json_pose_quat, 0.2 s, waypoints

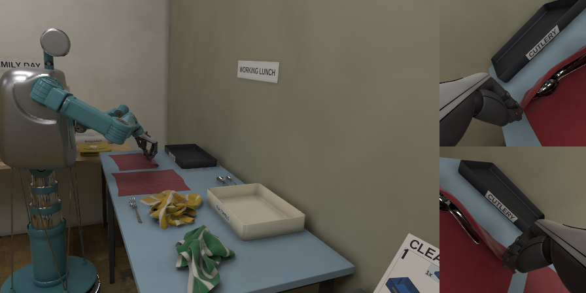R 498 -32 50, 0 0 -100, 100 0 0, 0, tips 15 40 125, 21 49 125, 5 49 125. L 499 219 50, 0 0 -100, -100 0 0, 0, tips 13 -41 125, 21 -46 124, 7 -48 126. Base. Camera 160 -1744 551, 38 89 -24, 92 -38 5
{"right": {"position": [0.498, -0.032, 0.050], "rotation": [0.002, -0.707, -0.707, 0.000], "gripper": 0.000, "thumb": [0.015, 0.040, 0.125], "index": [0.021, 0.049, 0.125], "middle": [0.005, 0.049, 0.125]}, "left": {"position": [0.499, 0.219, 0.050], "rotation": [0.000, 0.709, -0.706, -0.001], "gripper": 0.000, "thumb": [0.013, -0.041, 0.125], "index": [0.021, -0.046, 0.124], "middle": [0.007, -0.048, 0.126]}, "base": [0.000, 0.000, 0.000]}

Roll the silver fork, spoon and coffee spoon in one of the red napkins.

{"right": {"position": [0.492, -0.031, 0.041], "thumb": [0.018, 0.069, 0.112], "index": [0.019, 0.030, 0.116], "middle": [0.005, 0.041, 0.120]}, "left": {"position": [0.492, 0.219, 0.041], "rotation": [-0.001, 0.714, -0.700, -0.001], "thumb": [0.018, -0.069, 0.112], "index": [0.019, -0.029, 0.116], "middle": [0.005, -0.039, 0.121]}}
